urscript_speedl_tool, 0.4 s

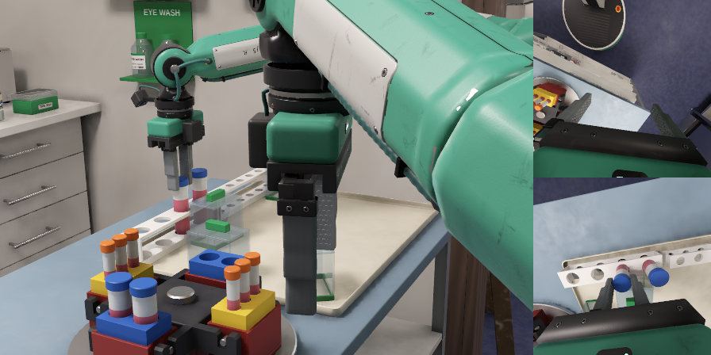R -164 379 1279, 1 100 0, 48 -1 88, 31. L 32 221 520, 0 100 0, -20 0 -98, 110. Base. Camera 1354, -1 28 96, 100 2 0

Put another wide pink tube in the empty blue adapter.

speedl(in_tool([-0.008, -0.003, -0.169, 0.00, 0.00, 0.00]), a=5) # right
rq_move(206) # right
speedl(in_tool([0.000, 0.000, 0.000, 0.00, 0.00, 0.00]), a=5) # left
rq_move(0) # left
set_base([0.000, 0.000, 0.000])
